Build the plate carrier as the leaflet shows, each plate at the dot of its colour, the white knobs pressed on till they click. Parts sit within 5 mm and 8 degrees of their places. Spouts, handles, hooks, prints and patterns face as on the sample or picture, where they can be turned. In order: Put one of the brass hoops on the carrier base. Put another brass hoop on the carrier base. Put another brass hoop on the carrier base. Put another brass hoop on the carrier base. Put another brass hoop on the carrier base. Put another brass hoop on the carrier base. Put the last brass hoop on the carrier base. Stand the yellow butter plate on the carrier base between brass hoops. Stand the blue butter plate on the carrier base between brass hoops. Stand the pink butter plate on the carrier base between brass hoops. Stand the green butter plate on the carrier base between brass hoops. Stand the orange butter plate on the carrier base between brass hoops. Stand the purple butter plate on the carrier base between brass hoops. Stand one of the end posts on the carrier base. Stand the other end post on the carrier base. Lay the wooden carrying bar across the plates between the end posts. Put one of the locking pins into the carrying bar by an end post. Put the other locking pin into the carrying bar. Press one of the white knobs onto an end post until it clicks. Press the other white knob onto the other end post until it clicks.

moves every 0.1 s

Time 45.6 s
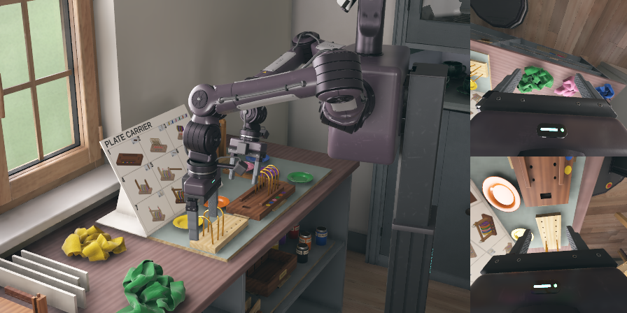C521 R505712731485595473587500450071e559620804 L482678589500600500468500405110e551585571

R477500457e461503467
R477500457499499501500e465506468
R478499458e469505466
R479501459e471505463
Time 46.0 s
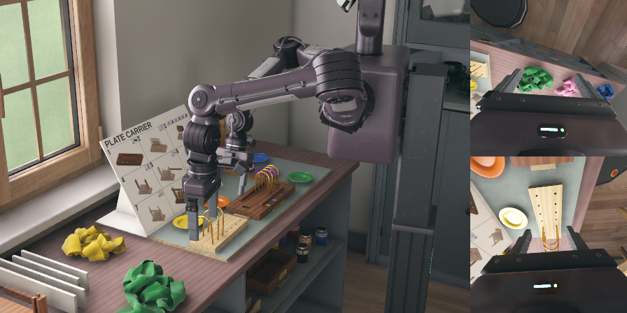C521 R494713711485595473587500451071e544622789 L482678589500600500468500405110e551585571

R480502462e475504463
R485503470e481506469
R489503478e488505477
R495502489
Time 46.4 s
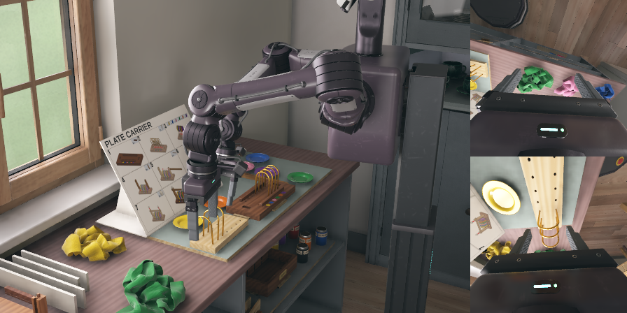C521 R486714697485595473587500451071e535624776 L482678589500600500468500405110e551585571

hold
hold
hold
hold
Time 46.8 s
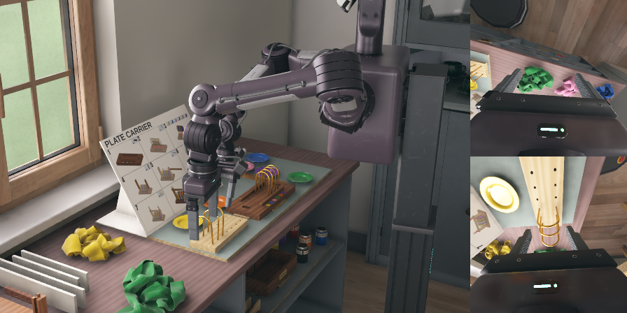C521 R486714697484595472587500451071e535624775 L482678589500600500468500405110e551585571

hold
hold
hold
hold
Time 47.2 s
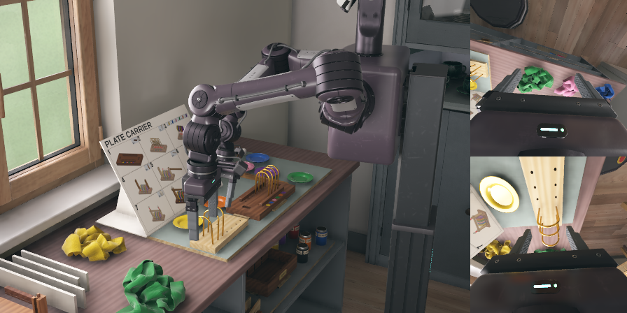C521 R485714696484595472587500451071e535624775 L482678589500600500468500405110e551585571

R502505502499499501500
R502512502498498501500
R501519501498498501500
R501523500
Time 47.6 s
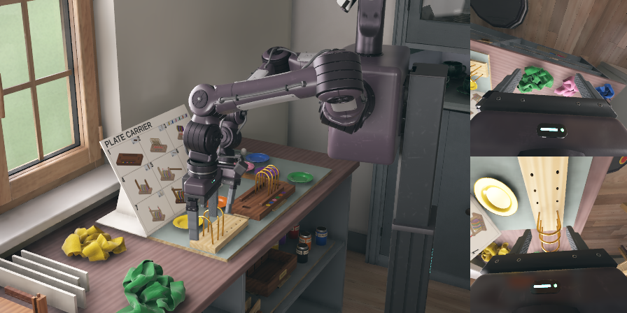C521 R485721697484594470588500453071e535627776 L482678589500600500468500405110e551585571

R501521498
R500517499
R501509500
R501502500
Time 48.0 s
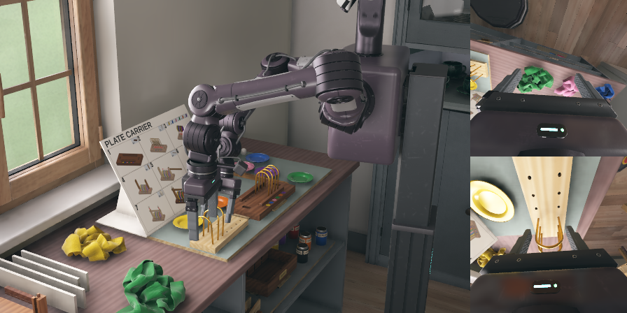C521 R485727696484594470588500453071e535632774 L482678589500600500468500405110e551585571

hold
R502499500499500500473
hold
hold
hold
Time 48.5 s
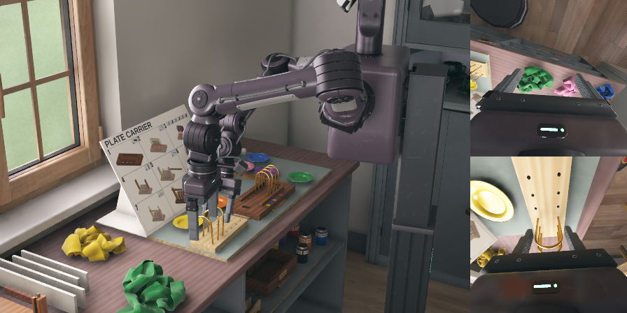C521 R485727696484594469588500453057e535632774 L482678589500600500468500405110e551585571

hold
hold
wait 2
R501495501
R501489502
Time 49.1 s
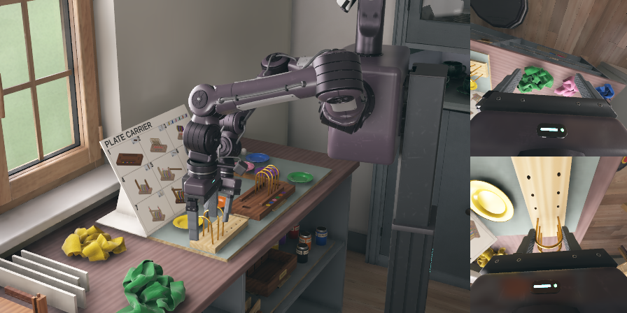C521 R485727696484594469588500453053e535632775 L482678589500600500468500405110e551585571

R502484503
R504481506
R508483512e504488510
R512486520e509488518
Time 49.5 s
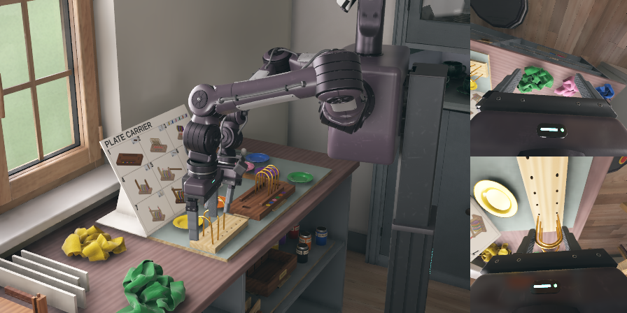C521 R487719699484594469588500453053e537627778 L482678589500600500468500405110e551585571

R517490531501501500500e516491527
R522494539e521495531
R524496543e526495533
R525497544e529492533
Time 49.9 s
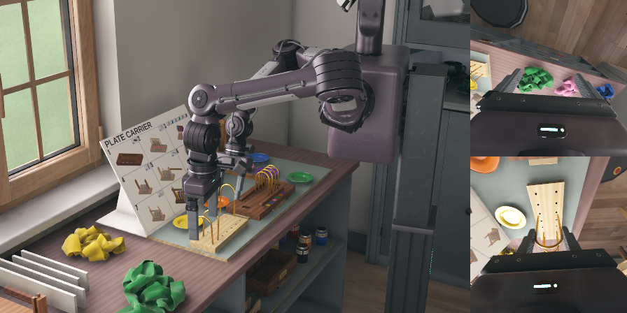C521 R495716715483594470588501452053e547624793 L482678589500600500468500405110e551585571

R525498545500501499500
R525498544
R524497544
R525498545501501500500
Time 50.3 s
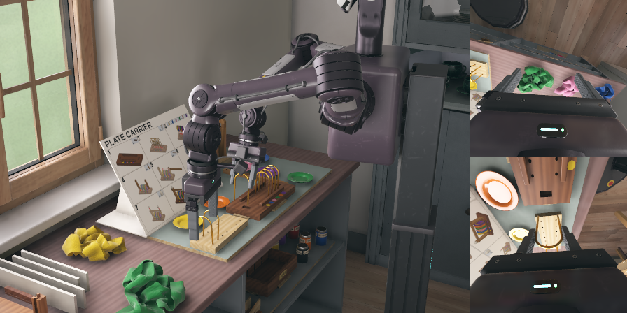C521 R506715734484594470587500451053e564622806 L482678589500600500468500405110e551585571

R525499545e542495522
R525501543e541495517
R522505538500500499500
R517508531500501499500
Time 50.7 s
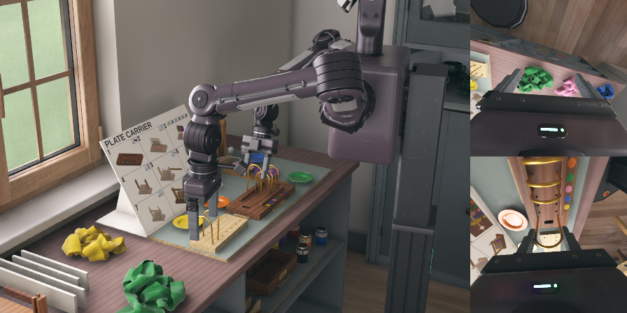C521 R517716753484594471587500451053e582620814 L482678589500600500468500405110e551585571

R511511521
R507513511
R503512504501500500500
R501508501
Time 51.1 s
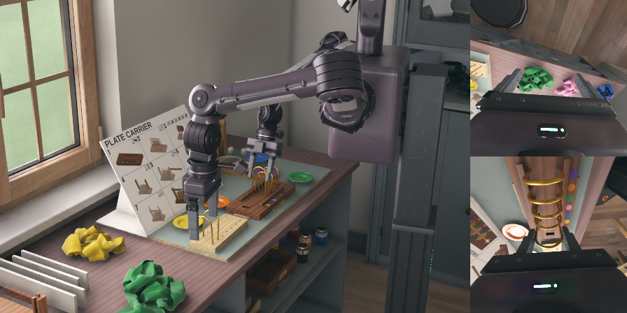C521 R520722759484595472587500450053e587622815 L482678589500600500468500405110e551585571

R501504500
hold
hold
hold
hold
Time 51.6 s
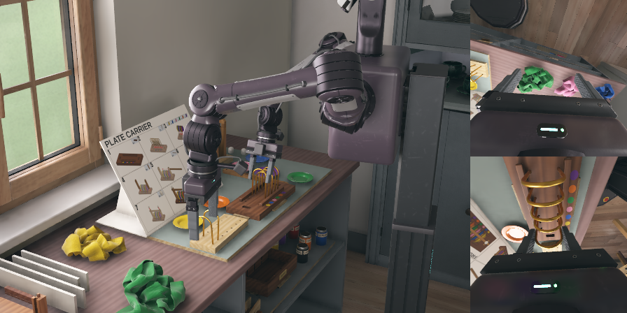C521 R520723759484595472587500450053e587623815 L482678589500600500468500405110e551585571

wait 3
R502500500
R502501500
R502502500
R501502500
